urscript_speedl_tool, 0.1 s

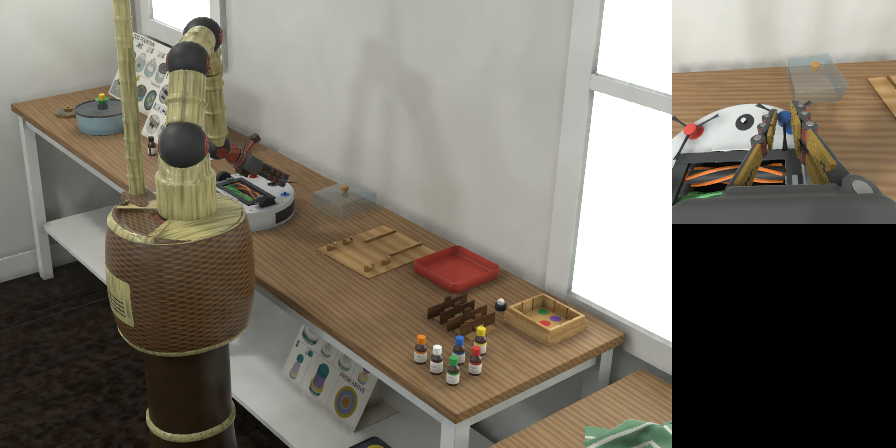R -185 1270 3100, 66 57 48, 59 1 -81, 22. Base. Camera 1400, 0 42 91, 100 0 0

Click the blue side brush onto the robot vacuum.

speedl(in_tool([-0.022, 0.011, 0.011, 0.00, 0.00, 0.00]), a=5)
rq_move(252)
set_base([0.000, 0.000, 0.00])
